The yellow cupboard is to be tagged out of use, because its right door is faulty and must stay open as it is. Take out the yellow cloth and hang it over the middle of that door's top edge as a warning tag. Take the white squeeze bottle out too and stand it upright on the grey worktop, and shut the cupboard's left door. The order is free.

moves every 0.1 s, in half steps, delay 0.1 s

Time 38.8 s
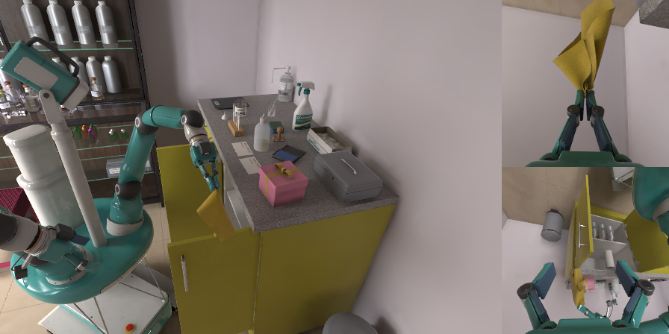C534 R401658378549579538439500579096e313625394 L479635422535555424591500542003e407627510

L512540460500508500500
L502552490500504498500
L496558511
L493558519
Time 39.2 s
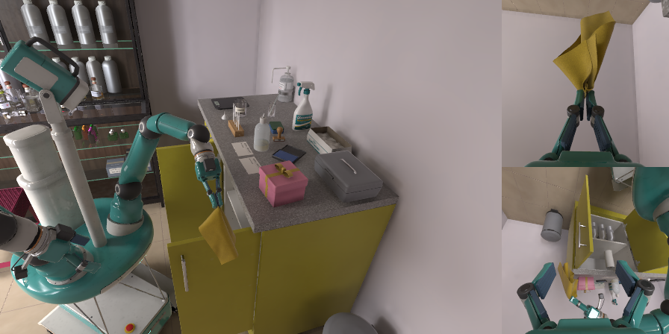C534 R401658378549579538439500579096e313625394 L481644417532554422593499538003e409628507

L491556524
L490552530
L488544538
L484540545
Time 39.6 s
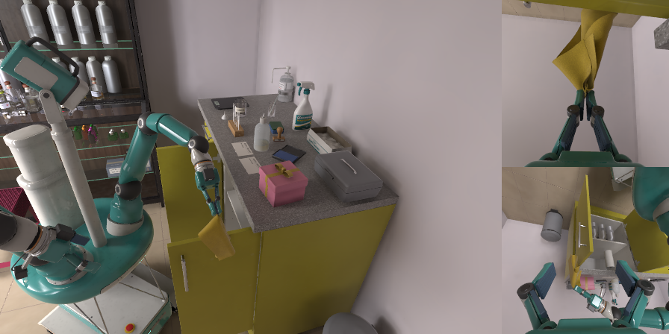C534 R401658378549579538439500579096e313625394 L479656422532554422593499538003e406627513

L483536549
L483534549
L484536545
L486540541
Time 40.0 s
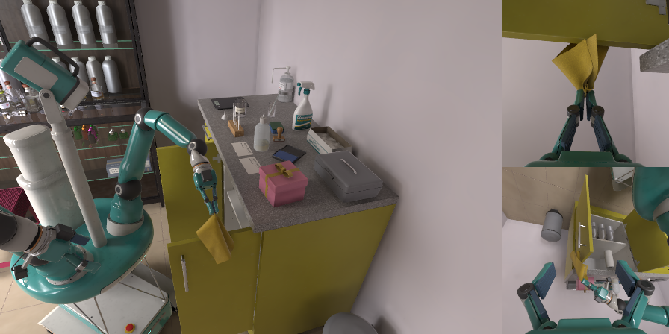C534 R401658378549579538439500579096e313625394 L476664433532554422593499538003e401626521

L487544536
L489546532
L490546530
L492548526500500500500
